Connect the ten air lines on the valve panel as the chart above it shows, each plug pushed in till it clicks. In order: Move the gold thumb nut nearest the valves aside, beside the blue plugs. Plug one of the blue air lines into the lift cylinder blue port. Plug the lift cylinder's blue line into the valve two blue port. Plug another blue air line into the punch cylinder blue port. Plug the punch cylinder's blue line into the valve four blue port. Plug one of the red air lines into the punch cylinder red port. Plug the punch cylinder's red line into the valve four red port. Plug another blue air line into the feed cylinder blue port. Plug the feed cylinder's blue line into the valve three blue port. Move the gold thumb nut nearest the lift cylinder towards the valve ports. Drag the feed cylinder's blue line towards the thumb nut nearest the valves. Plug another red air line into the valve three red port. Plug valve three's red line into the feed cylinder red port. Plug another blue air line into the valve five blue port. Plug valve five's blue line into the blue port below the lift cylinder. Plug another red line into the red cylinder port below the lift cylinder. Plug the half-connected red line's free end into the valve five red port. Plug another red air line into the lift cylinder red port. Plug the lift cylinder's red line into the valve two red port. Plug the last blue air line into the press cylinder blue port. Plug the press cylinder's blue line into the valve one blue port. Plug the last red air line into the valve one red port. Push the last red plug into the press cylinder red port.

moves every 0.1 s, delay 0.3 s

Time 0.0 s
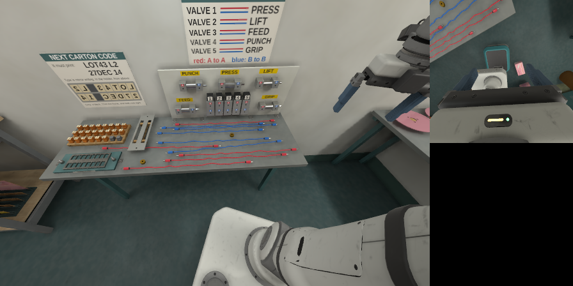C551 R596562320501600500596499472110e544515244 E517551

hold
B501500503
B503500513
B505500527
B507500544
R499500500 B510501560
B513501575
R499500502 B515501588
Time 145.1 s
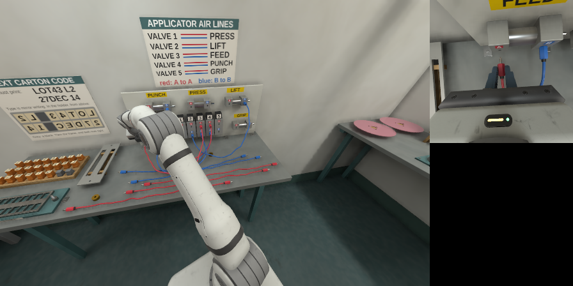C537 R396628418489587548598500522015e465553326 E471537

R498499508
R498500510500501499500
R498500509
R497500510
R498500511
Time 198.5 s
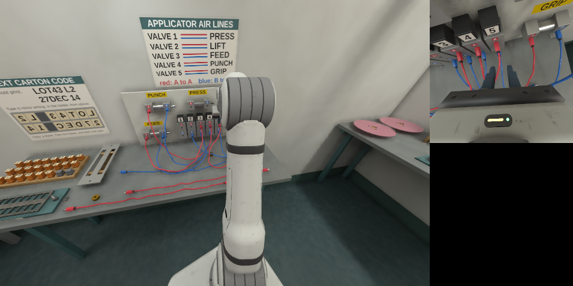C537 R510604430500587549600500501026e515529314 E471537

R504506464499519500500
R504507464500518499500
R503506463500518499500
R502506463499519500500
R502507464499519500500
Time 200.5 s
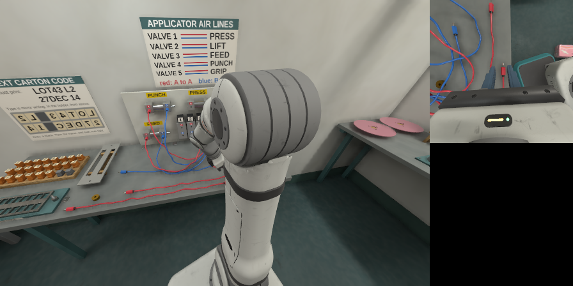C537 R516631361549587512524500403026e512522286 E471537

hold
hold
hold
R500512501
R499523502499501500500
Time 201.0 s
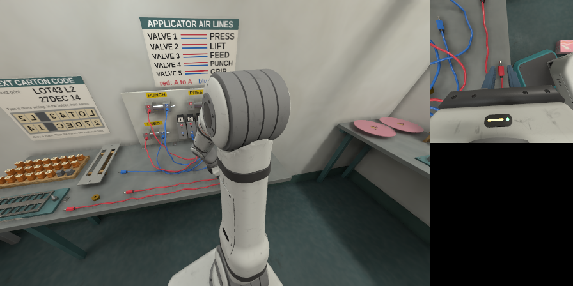C537 R516639361549586511521500402026e510523293 E471537

R499523502
R499516501
R500511499
R500510500
R500506500
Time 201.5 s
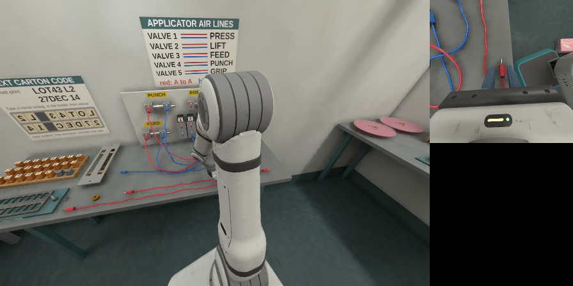C537 R516647361549586509520499402026e507525300 E471537

hold
hold
R500500500500500500474
hold
hold
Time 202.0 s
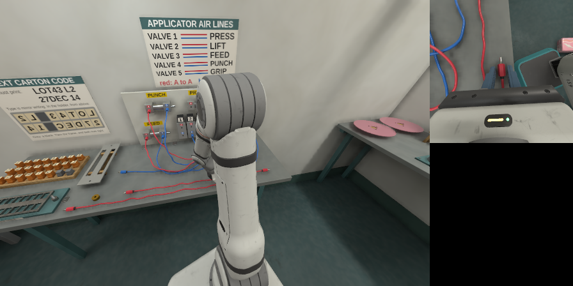C537 R516650361549587510521499402026e507526303 E471537

hold
hold
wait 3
R515489500500499501500
R531479500500498501500
R538474499501497500500
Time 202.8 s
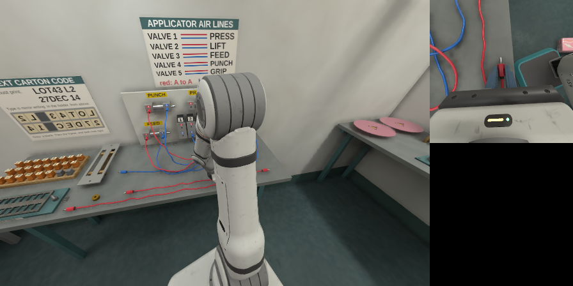C537 R516650361549587510521499402015e506526302 E471537

R537475500501497499500
R536474501500496499500
R535472503500495500500
R532470508500492500500
R527468513500488500500
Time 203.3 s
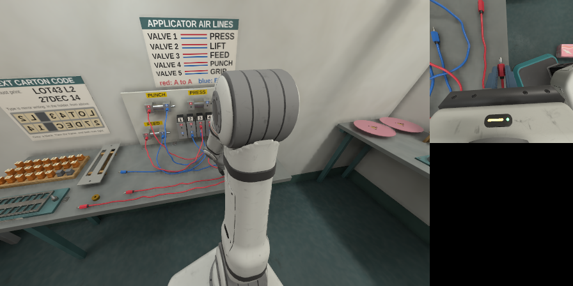C537 R532639361548587512525500403015e515522288 E471537

R519468518500485500500
R509470522500482500500
R500474525500481499500
R495476526500481500500
R492477526500481500500
